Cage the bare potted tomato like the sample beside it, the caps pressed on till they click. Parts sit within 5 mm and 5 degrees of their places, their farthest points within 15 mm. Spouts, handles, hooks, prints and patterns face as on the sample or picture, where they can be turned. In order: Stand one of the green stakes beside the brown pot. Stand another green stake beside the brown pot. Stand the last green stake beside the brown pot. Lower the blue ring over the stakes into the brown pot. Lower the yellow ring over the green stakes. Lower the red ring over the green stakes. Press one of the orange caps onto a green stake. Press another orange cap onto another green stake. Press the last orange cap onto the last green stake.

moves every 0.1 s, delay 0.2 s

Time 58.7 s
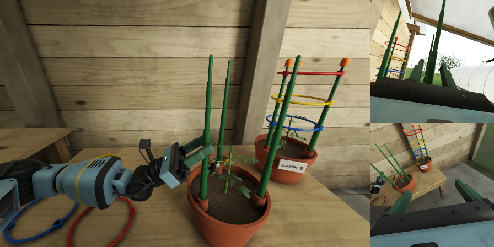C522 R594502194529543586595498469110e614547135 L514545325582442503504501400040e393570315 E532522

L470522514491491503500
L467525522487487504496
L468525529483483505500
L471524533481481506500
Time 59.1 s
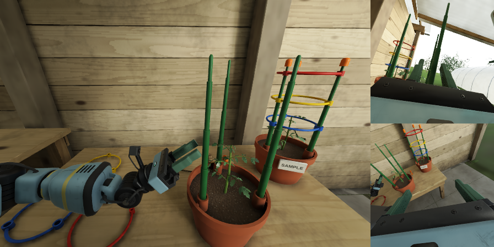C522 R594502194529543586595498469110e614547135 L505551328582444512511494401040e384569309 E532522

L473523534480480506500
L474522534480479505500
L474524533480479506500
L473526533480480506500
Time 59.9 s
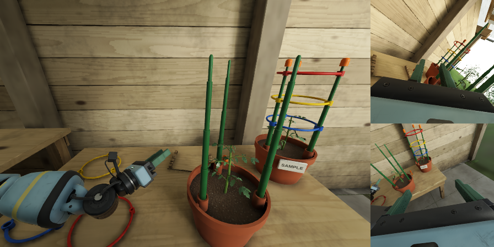C522 R594502194529543586595498469110e614547135 L479573356560484578564452440036e373562299 E532522

L453537524480479507500
L449537520480479506500
L446536517480479506500
L443534512480480506500
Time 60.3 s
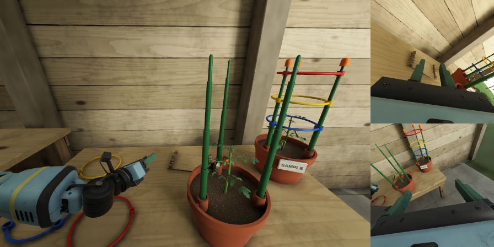C522 R594502194529543586595498469110e614547135 L461587367533513593582447478036e371560297 E532522

L440530507480480506500
L439525502481480505500
Re500500500 L437520498480481505500e490491485
L436516494480481505500
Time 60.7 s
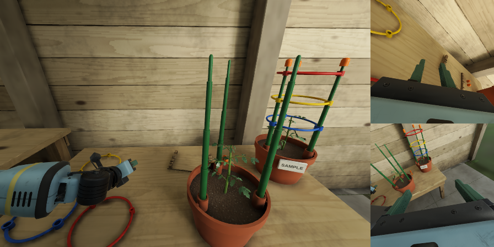C522 R594502194529543586595498469110e614547135 L436602372502542591587454519036e367556293 E532522

L436512491481481504500
L436512488480481504500
L437510487481482504500
L441512487482483504500
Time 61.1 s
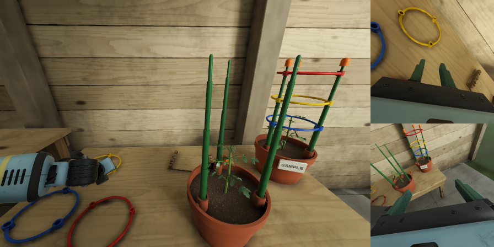C522 R594502194529543586595498469110e614547135 L408609370475566571578470555036e363551286 E532522

L446515488484484504500
L460517492488488503500
L476518496492493502500
L489515498496497501500
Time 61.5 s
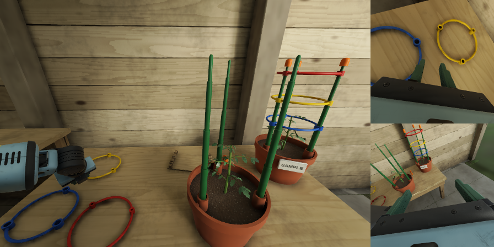C522 R594502194529543586595498469110e614547135 L382615364457580543562492578036e362548282 E532522

L495509500
L498503500500499500500
L499501500
hold
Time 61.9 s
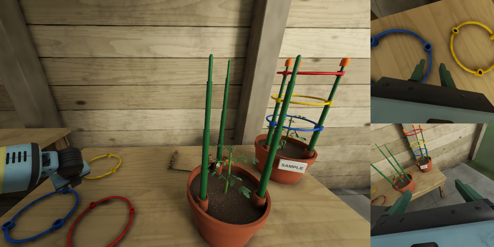C522 R594502194529543586595498469110e614547135 L375621363453582533557499582036e362549284 E532522

hold
L500509501
L500519502
L499523502500500501500
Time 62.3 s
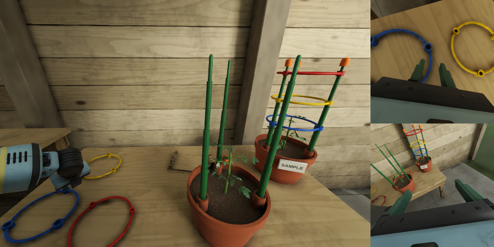C522 R594502194529543586595498469110e614547135 L375621363453582533556499583036e362549284 E532522

L499522501
L498518501
L499513501
L499509500
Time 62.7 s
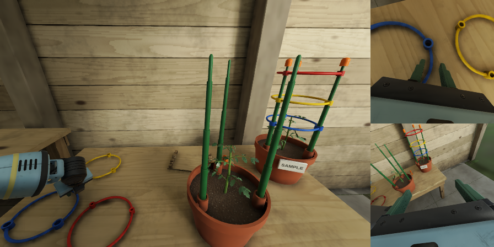C522 R594502194529543586595498469110e614547135 L375631364452581533556500583036e364552287 E532522

L500505500
hold
hold
L500500500500500500464
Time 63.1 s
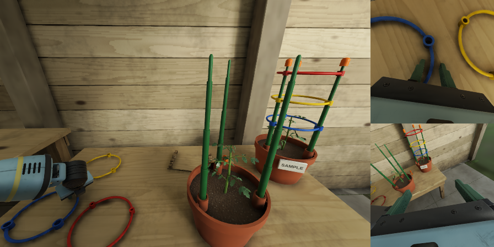C522 R594502194529543586595498469110e614547135 L374634364452581533556500583036e365553288 E532522

hold
hold
hold
hold
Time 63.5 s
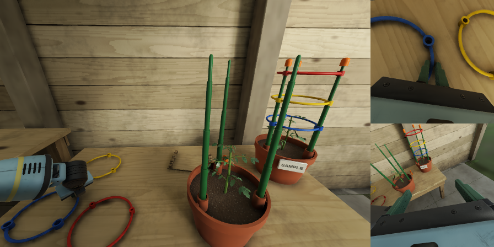C522 R594502194529543586595498469110e614547135 L374634364452581533556500583009e365553289 E532522

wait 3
L503489500500501500500
L508477501500503499500
L518469501500507498500e494495490
L530465502501511496500
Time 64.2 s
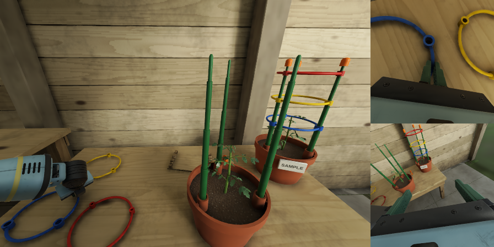C522 R594502194529543586595498469110e614547135 L375632364452581533557499582008e365552288 E532522

L540462502501514495500
L547461501501516495500
L550461501501518495500
L551462501501519495500
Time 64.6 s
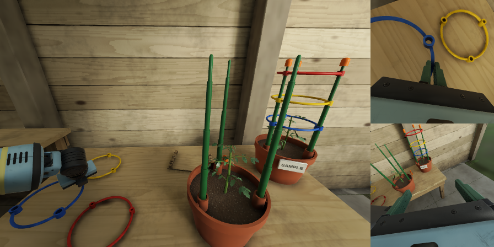C522 R594502194529543586595498469110e614547135 L387618365462583541568495573008e362550284 E532522

L552463500502519495500
L552462499502519495500
L551461499502519494500
L550460497502519494500
